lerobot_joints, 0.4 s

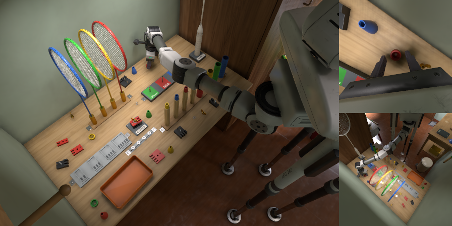R joints 36 86 108 38 88 73 104, 690 -559 31, 17 0 -98, 1 -100 0, 52. Torso joints 611. Base. Camera 574 429 1092, 0 -52 -85, -100 0 0
{"j1.pos": 35.5, "j2.pos": 85.7, "j3.pos": 107.8, "j4.pos": 37.7, "j5.pos": 88.4, "j6.pos": 73.0, "j7.pos": 104.2, "grip.pos": 47, "t1.pos": 610.6, "forward.pos": 0.0, "left.pos": 0.0, "turn_left.pos": 0.0}

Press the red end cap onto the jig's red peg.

{"j1.pos": 36.6, "j2.pos": 84.2, "j3.pos": 107.9, "j4.pos": 35.0, "j5.pos": 88.5, "j6.pos": 72.0, "j7.pos": 105.5, "grip.pos": 47, "t1.pos": 610.6, "forward.pos": -0.1, "left.pos": 0.1, "turn_left.pos": 0.0}
